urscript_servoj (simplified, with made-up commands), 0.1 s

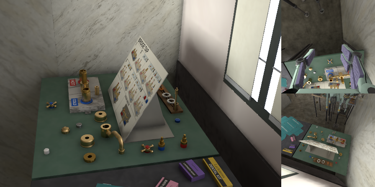R joints -102 110 56 118 -126 -108 -17, 496 197 1055, -1 0 -100, 20 98 0, 71. Torso joints 613. Base. Camera 779 -1073 1456, 22 86 -46, 97 -24 2
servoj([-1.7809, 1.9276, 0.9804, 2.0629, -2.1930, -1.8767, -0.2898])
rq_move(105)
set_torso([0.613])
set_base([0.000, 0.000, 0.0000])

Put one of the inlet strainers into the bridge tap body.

servoj([-1.6373, 1.9046, 1.0580, 2.0617, -2.1238, -1.8264, -0.2388])
rq_move(185)
